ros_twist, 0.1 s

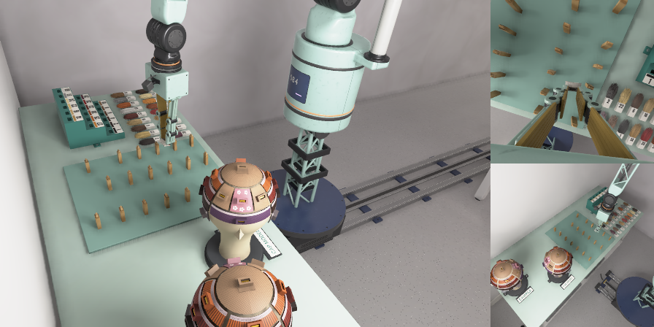R 688 34 105, 3 -2 -100, 23 -97 3, 22. Camera 1040 1067 788, -44 -68 -59, -87 49 8

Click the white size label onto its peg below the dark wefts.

twist: {linear: {x: -0.062, y: 0.141, z: 0.000}, angular: {x: 0.28, y: -0.58, z: 0.52}}
gripper: {position: 0.000}
